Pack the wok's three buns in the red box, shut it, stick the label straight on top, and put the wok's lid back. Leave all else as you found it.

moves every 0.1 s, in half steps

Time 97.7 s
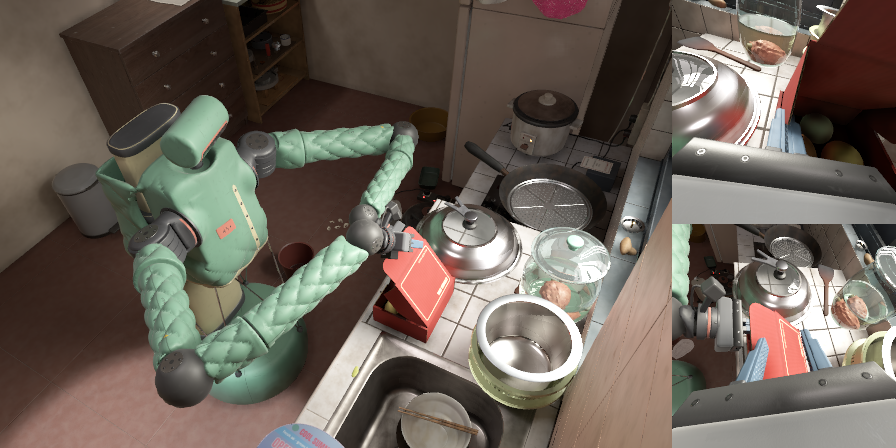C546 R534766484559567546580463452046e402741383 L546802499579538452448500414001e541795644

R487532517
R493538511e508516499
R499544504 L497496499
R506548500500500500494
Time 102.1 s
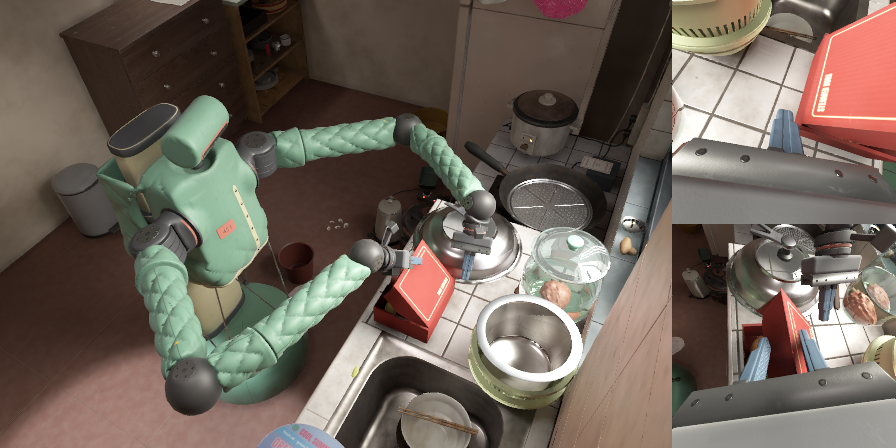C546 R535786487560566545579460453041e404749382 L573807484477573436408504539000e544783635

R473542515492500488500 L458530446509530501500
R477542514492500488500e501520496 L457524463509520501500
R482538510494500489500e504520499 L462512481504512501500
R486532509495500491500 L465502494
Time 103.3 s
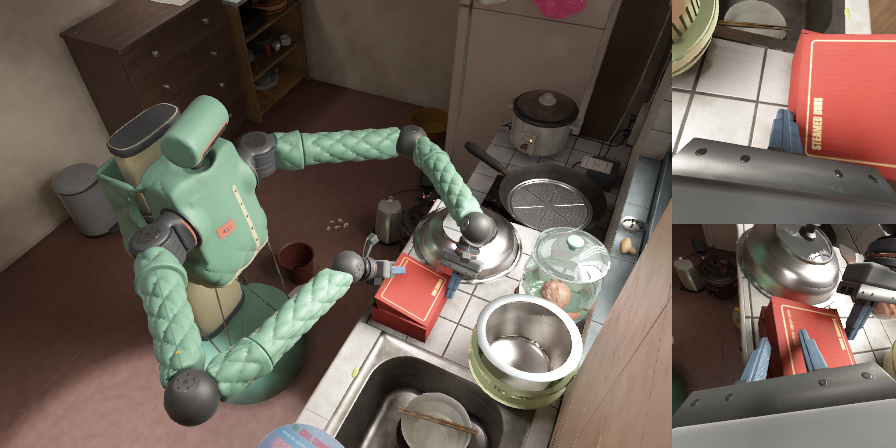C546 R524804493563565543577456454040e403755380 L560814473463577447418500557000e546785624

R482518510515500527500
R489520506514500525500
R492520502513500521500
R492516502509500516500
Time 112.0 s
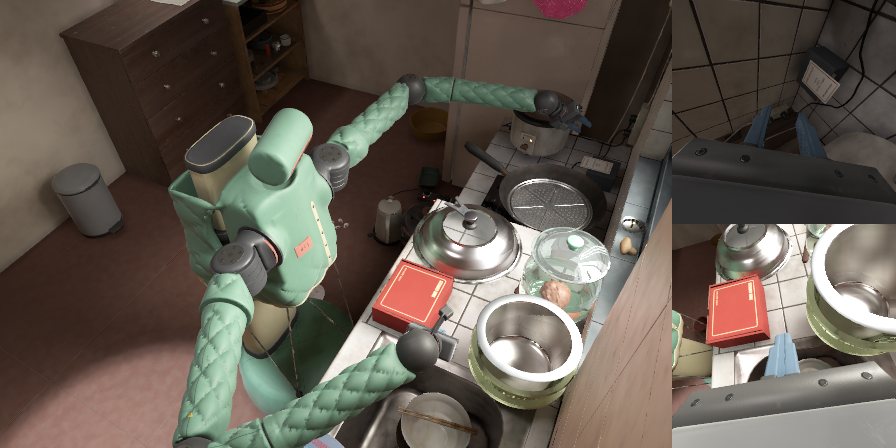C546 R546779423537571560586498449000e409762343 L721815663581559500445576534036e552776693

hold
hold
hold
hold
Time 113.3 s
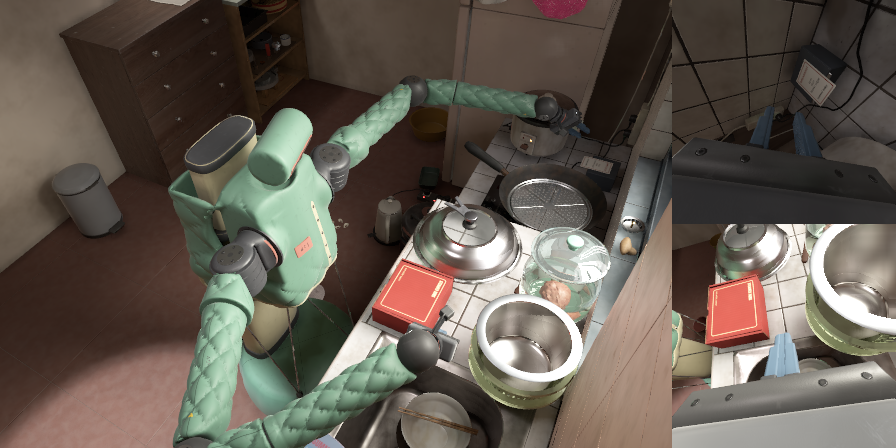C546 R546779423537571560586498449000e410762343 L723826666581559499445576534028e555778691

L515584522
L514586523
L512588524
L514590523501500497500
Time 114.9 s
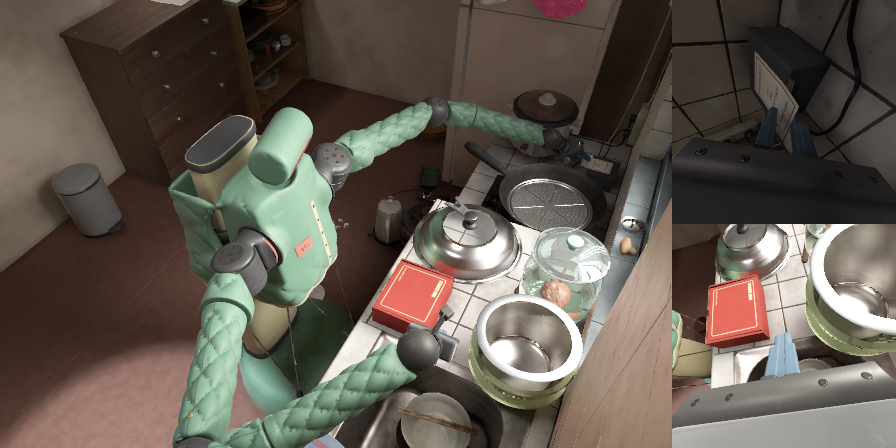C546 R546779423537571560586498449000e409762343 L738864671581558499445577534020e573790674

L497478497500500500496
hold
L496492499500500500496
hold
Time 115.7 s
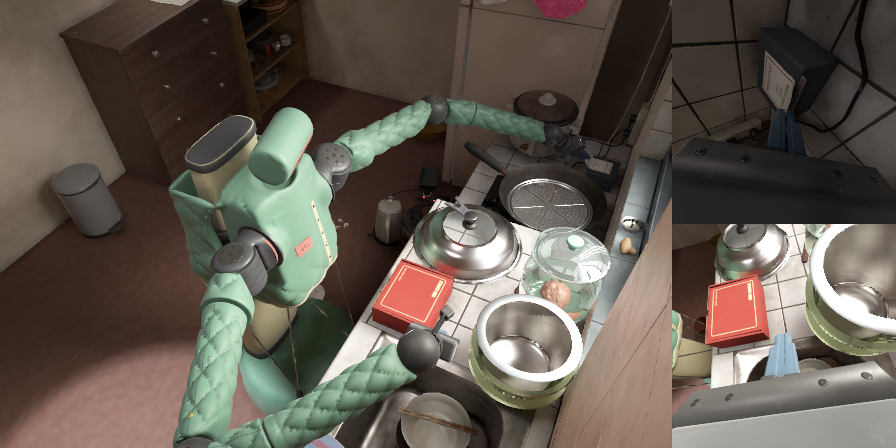C546 R546779423537571560586498449000e409762343 L738859671581559499445576534001e572789675

L495434497499500498500
L497430497
L497430499
L497428499
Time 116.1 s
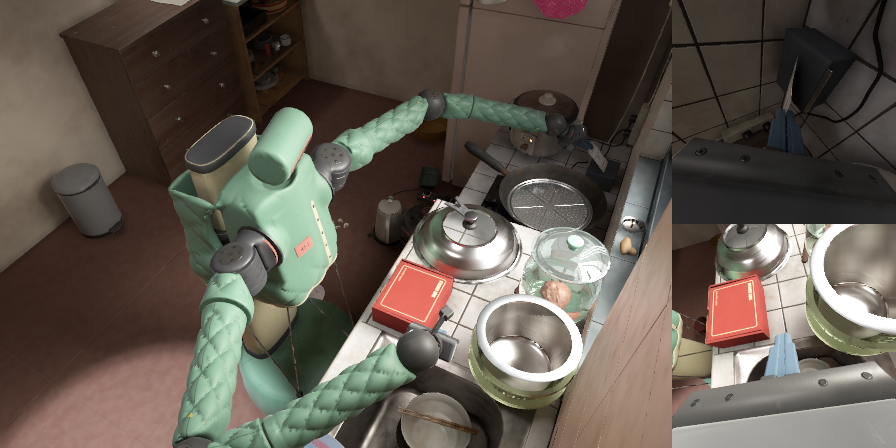C546 R546779423537571560586498449000e409762343 L738847671581558499446577534000e569785678

L497422499
L498410501
L497400499
L497394497
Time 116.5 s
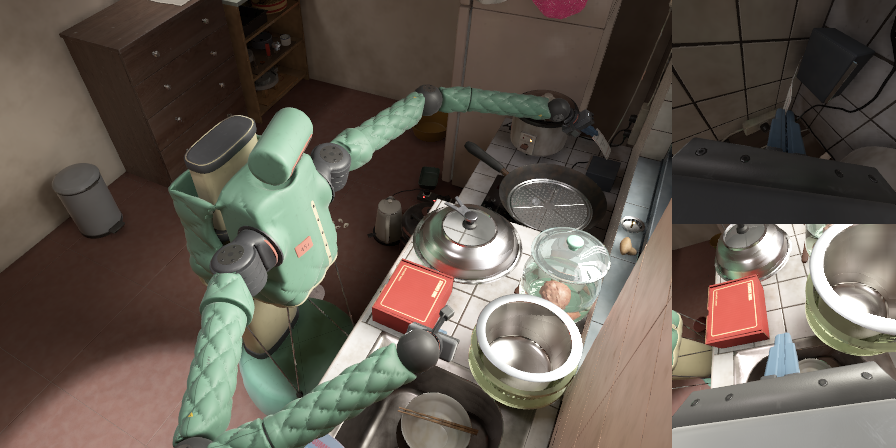C546 R546779423537571560586498449000e409762343 L738827671581558499446577534000e567781681

L497394499
L498394501
L497396499
L497402499
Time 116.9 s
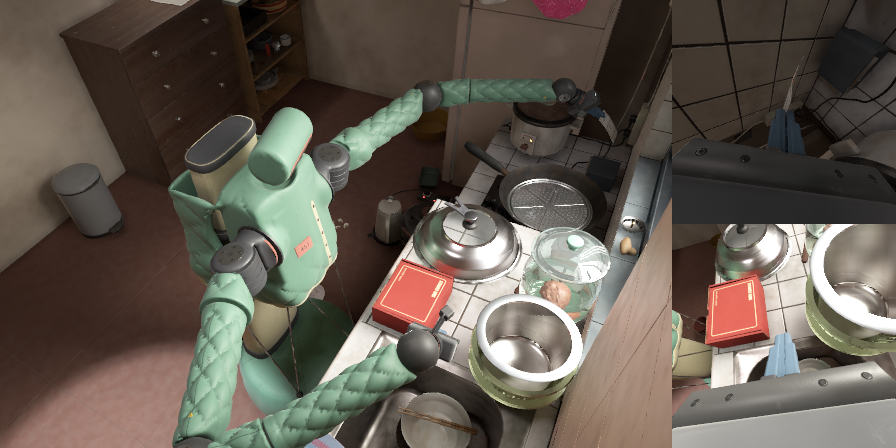C546 R546779423537571560586498449000e409762343 L738805671581558499445577534000e567777681

Re513502500 L497408499e516482484
L497428499
L497450499
L497478499
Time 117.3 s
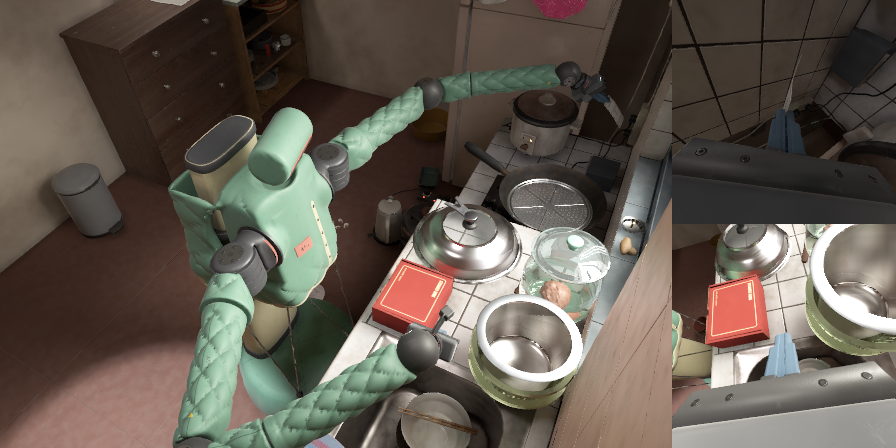C546 R546779422537571560586498449000e409762343 L738791671581558499446577534000e568774680

hold
L498494501
hold
hold
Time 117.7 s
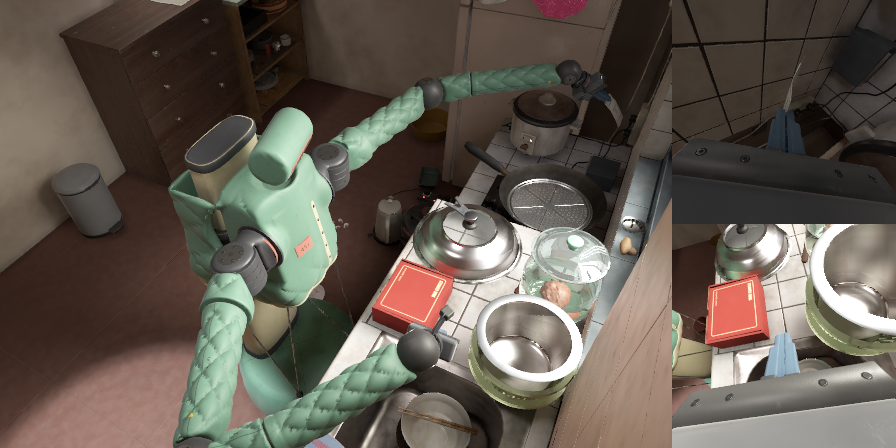C546 R546779423537571560586498449000e409762343 L738790671581558499446577534000e568774680

B494499500
B482497500
B470496500
B459494500
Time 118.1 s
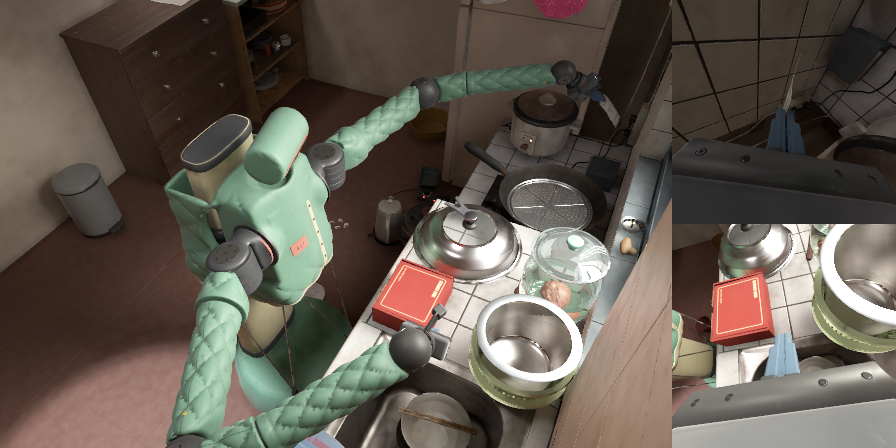C546 R542780424537571560586498449000e402762346 L734791673581559499445576534000e561774684

B450492500
B442491501
B439491501
B437491500
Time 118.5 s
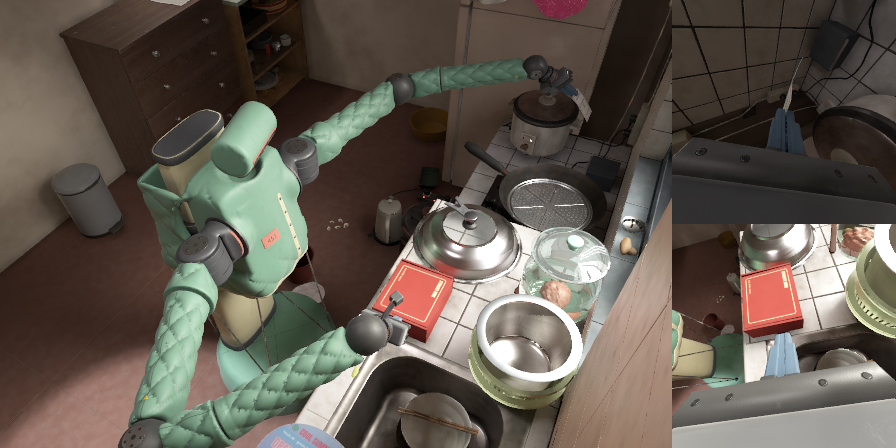C546 R520779433537571560586497450000e381762355 L712789683581558499446577534000e538774693

B436491500
L496494499 B441491501
B448492501
B456494500
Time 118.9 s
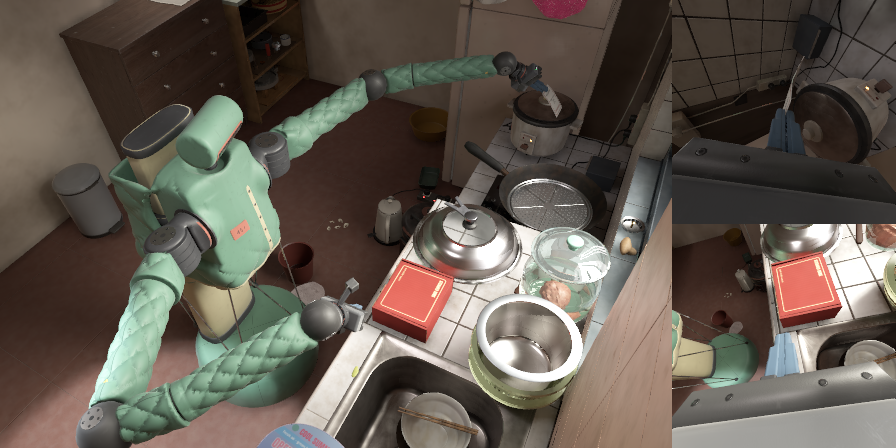C546 R495779444537571560586497450000e357762365 L687790693581558499446577534000e514774702

B467495500
B478497500
hold
hold
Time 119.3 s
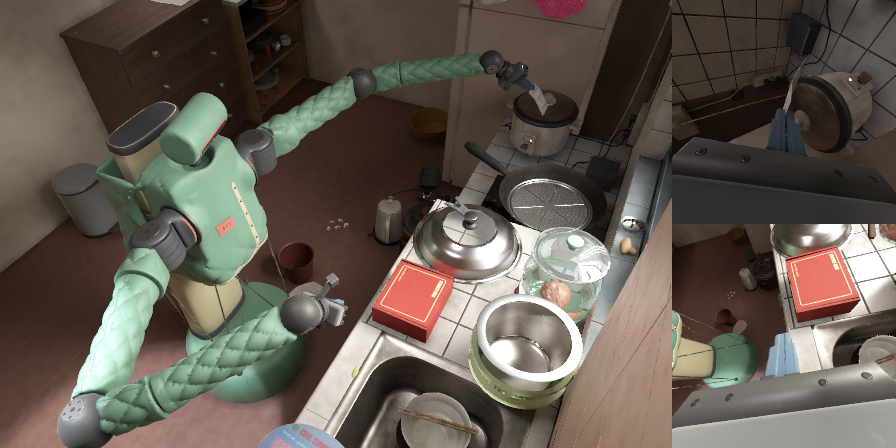C546 R484779449537571560586497449000e348762369 L675790698581558499446577534000e506774706

hold
hold
hold
hold
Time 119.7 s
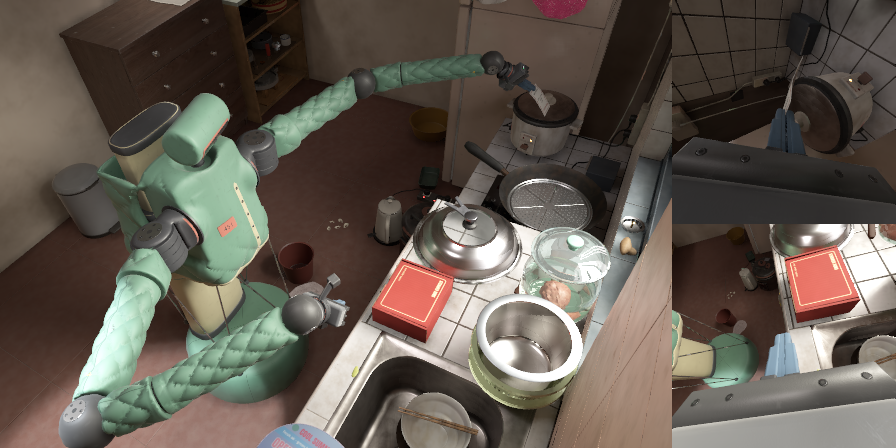C546 R484779448537571560586498450000e348762369 L676790698581558499446577534000e505774706

hold
hold
L489492485
L477486467
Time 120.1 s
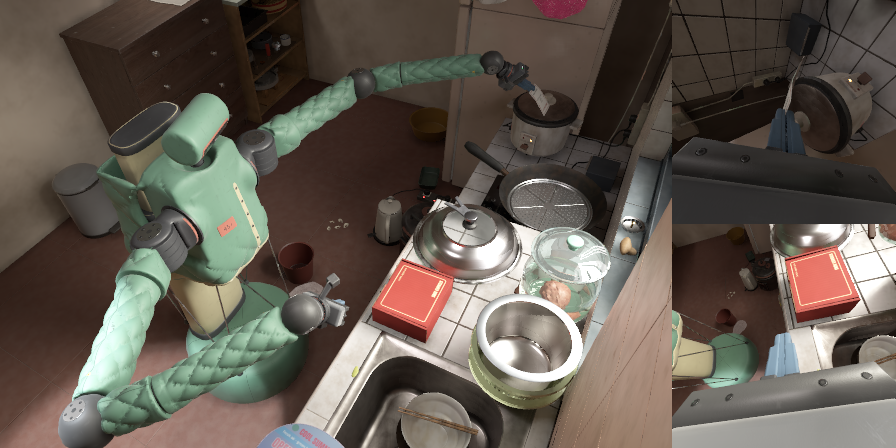C546 R484779448537571560586498450000e348762369 L675790696581558499445577534000e505774707

L462480447499500498500
R496496499 L452478427
L446476414499500498500
L444476408499500498500
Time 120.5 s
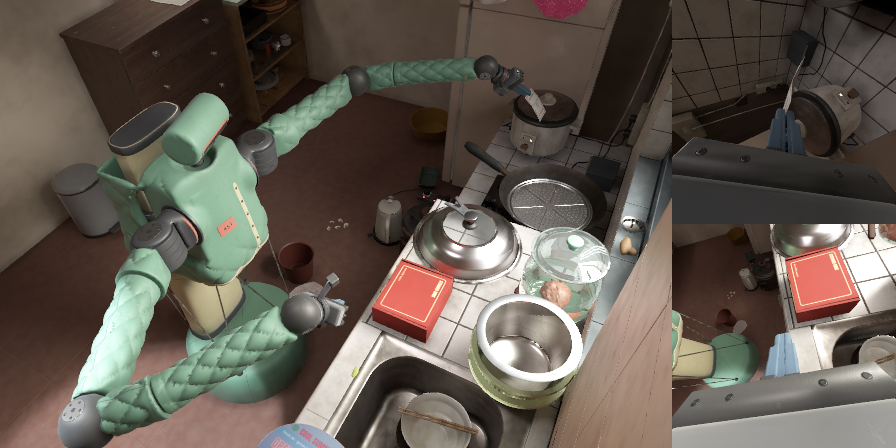C546 R484779448537571560586498450000e348762369 L668787684582557499446577534000e499774712

L444476408497500499500
L442474407497500499500
L442472409
L444474408499500498500
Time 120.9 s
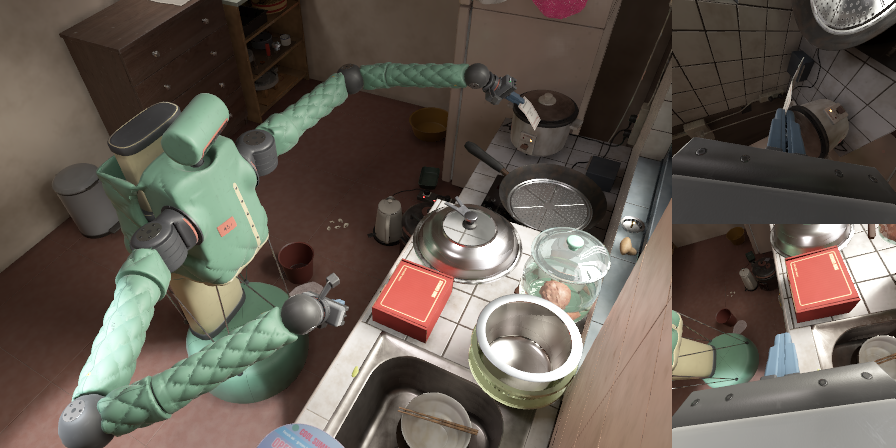C546 R484779448537571560586498450000e348762369 L654781662583556499447578533000e495774715

L444476407
L444476408497500499500
L445476410
L442476409
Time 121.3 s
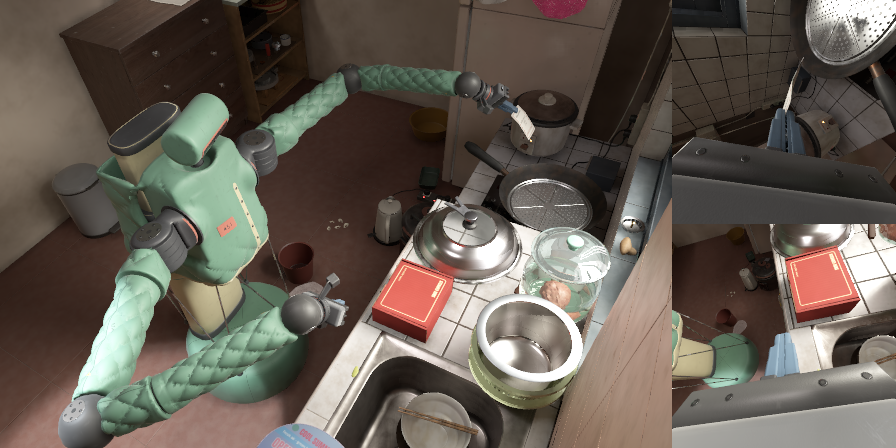C546 R484779448537571560586498450000e348762369 L644777645583555499448579532000e496774715

L442474409499500498500
L442474407e523494480
Re506498500 L442476409499500498500e527492479
L442476409
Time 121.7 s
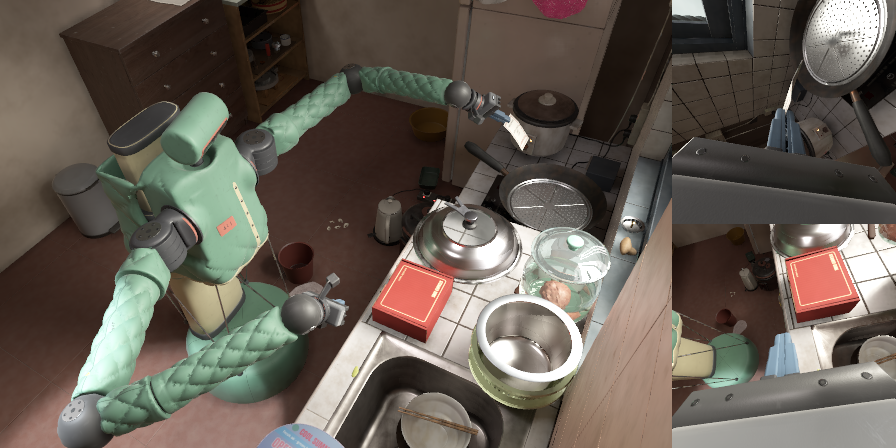C546 R484779448537571560586498450000e348761369 L630772623584554499449580531000e499772712

L442476409497500499500
L443478411
L439482410499500498500
L436484409
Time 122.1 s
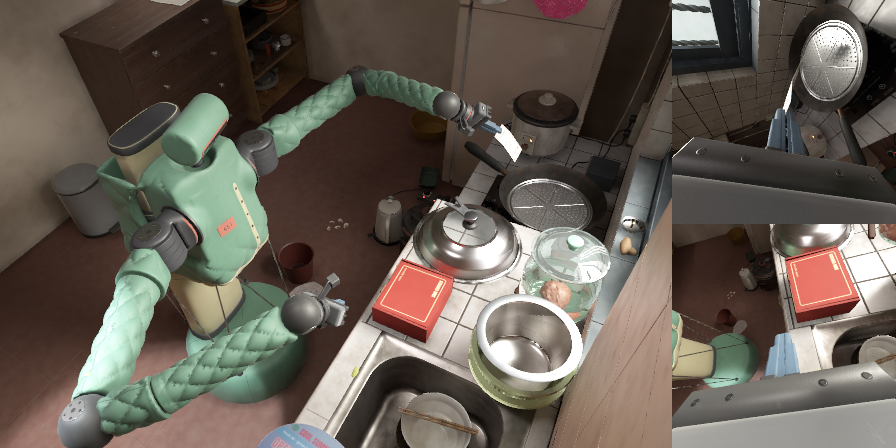C546 R484779448537571560586498450000e348761369 L618769603585553498450581530000e505772707

L436484409499500496500e540494460
L436486409e543488455
L435486413e544490453
L433490412497500499500
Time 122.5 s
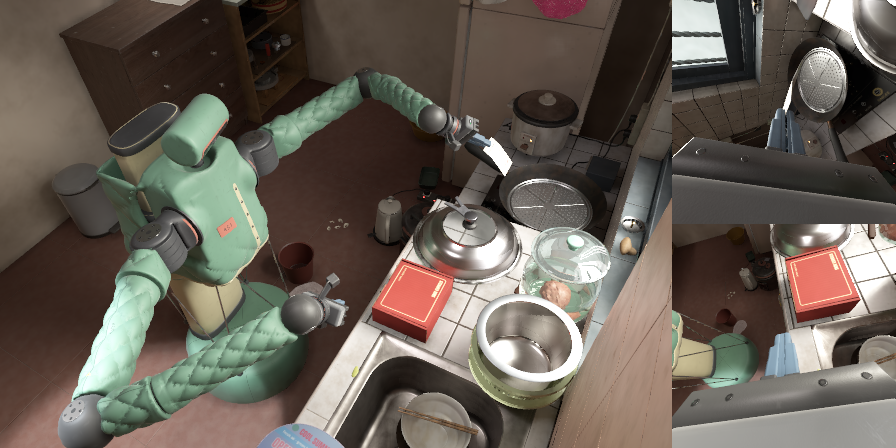C546 R484779448537571560586498450000e348762369 L605766584586551498451582530000e513770699

L433492412
L431494413499500498500
L431496413499500496500
L432498416
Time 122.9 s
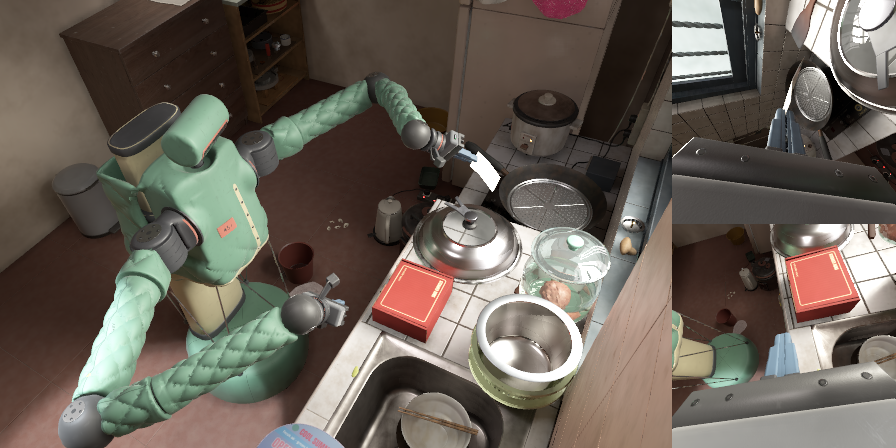C546 R484779448537571560586498450000e348762369 L590766565587550498453583529000e522769687

L430500415497500499500
L430500417e549492422
L429502420499500498500e547492416
L426502418499500496500e546492412
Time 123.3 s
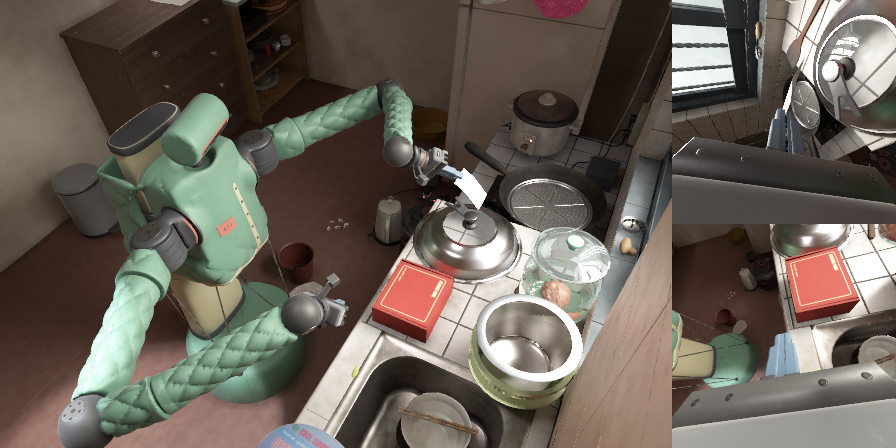C546 R484779448537571560586497450000e348761369 L576766547587549497454584528000e532767672

L428506418
L428502418497498497500e541476401
L430504417e532444402
L430504417499500498500e522416403
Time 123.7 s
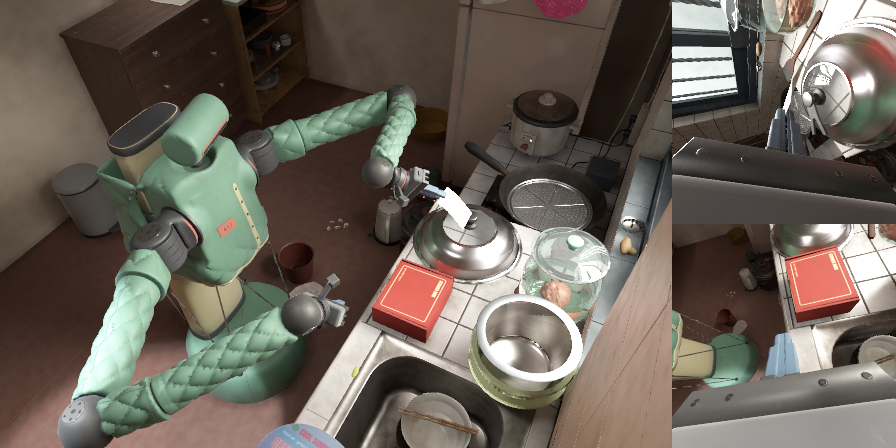C546 R484779448537571560586498450000e348761369 L562768531588547497456586526000e540761652

R509500501 L431508415e515404399
R525502499 L434510416499500498500e508402397
R547506498 L438512417e499402389
R566512496 L440514416498500501500e489400384
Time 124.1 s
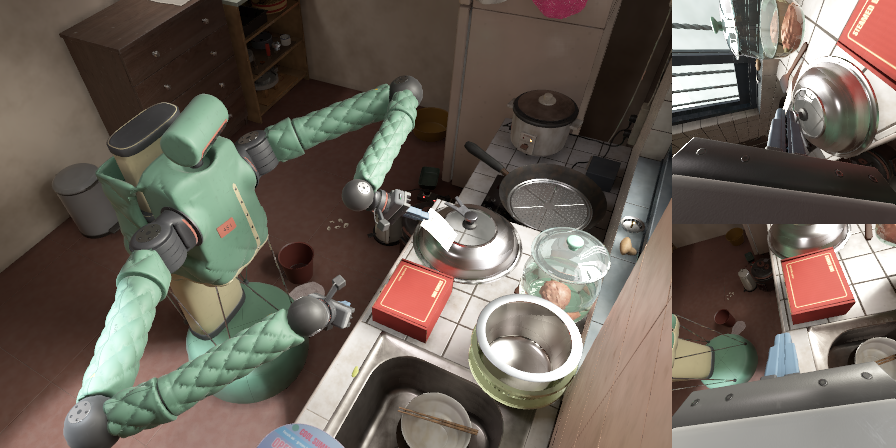C546 R489780447537571560586498450000e353761369 L546771510589545497457587526000e541739630

R580514496 L441516412e478396377
R584514495 L444518413e468398376
R582512495 L444518415e456398373
R574510496 L449516424e449406382
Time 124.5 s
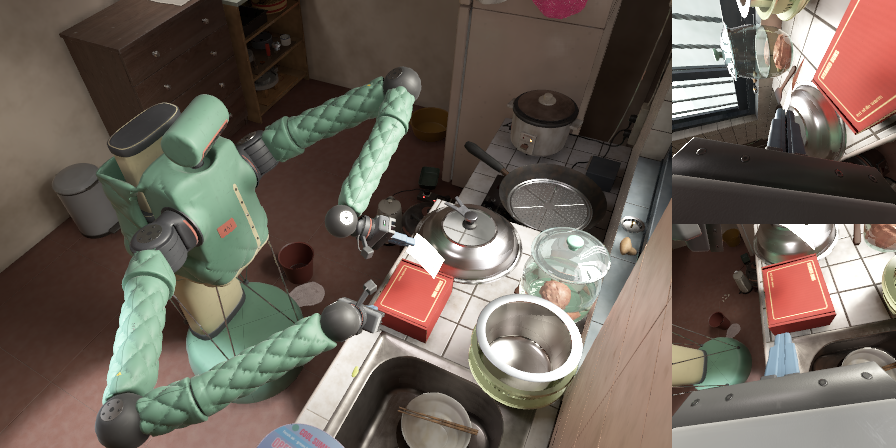C546 R507784445537571560586498450000e369761370 L534775490589545497457587526000e534715603

R552506498 L462510445e455432409
R534504502 L474506464e475470439
R518500503 L487502485
hold
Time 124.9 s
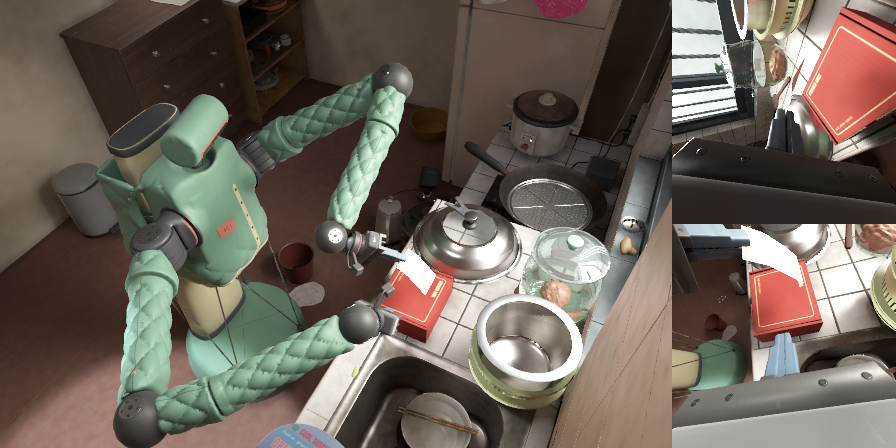C546 R516786445537571560586498450000e377761371 L528777481589545497457587526000e527705590

L499498503
hold
hold
hold
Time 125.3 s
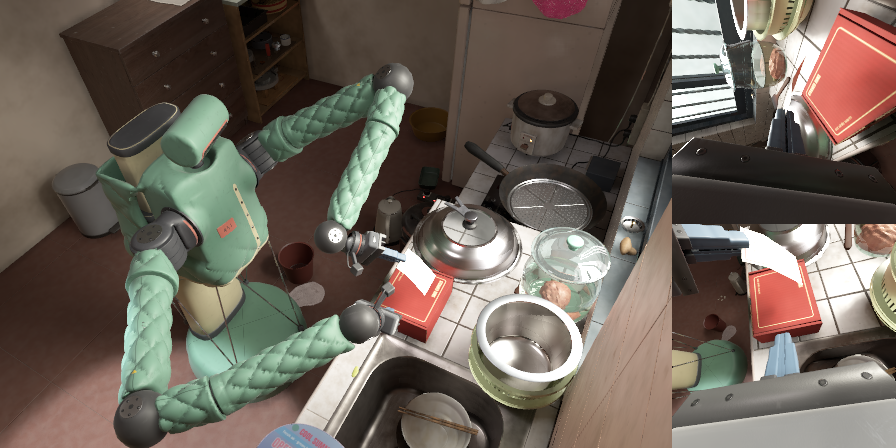C546 R516786445537571560586498450000e377761371 L528778481589545497457587525000e527705590

R499496504 L499498504
R500496506 L500498508
R500496506 L500498508
hold
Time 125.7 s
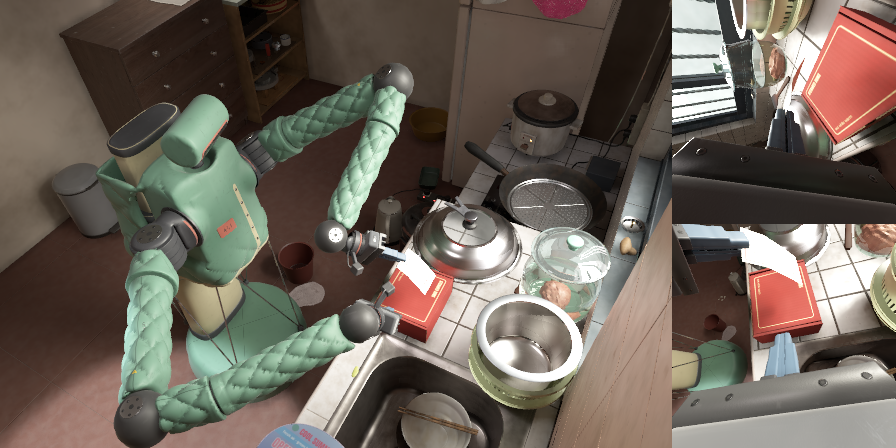C546 R516786445537571560586498450000e377761371 L529778482589545497457586526000e527705591

hold
hold
L499514503
L499532504
L501548504
